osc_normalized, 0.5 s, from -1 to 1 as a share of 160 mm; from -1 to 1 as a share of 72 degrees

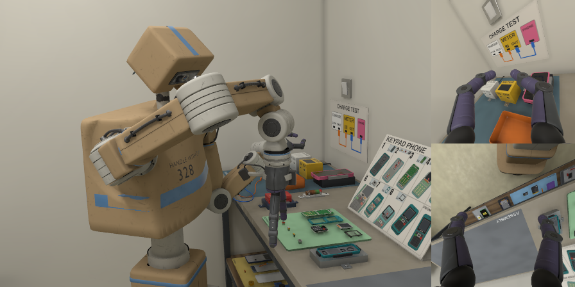R 369 -178 187, 0 0 -100, 0 100 0, 126, tips 0 -74 146, 0 74 147. L 315 682 215, 49 87 1, 80 -44 -41, 26, tips 0 22 146, 0 -21 147. Base. Camera 525 -1085 581, -30 93 -21, 95 30 -5

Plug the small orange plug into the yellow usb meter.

[0.001, -0.002, -0.001, 0.000, 0.000, 0.000, -1.00, 0.000, 0.000, 0.000, 0.000, 0.000, 0.000, -0.171, -0.024, -0.278, -0.208, -0.139, 0.320, 0.59, 0.000, 0.000, 0.000, 0.000, 0.000, 0.000, 0.000, 0.000, 0.000]
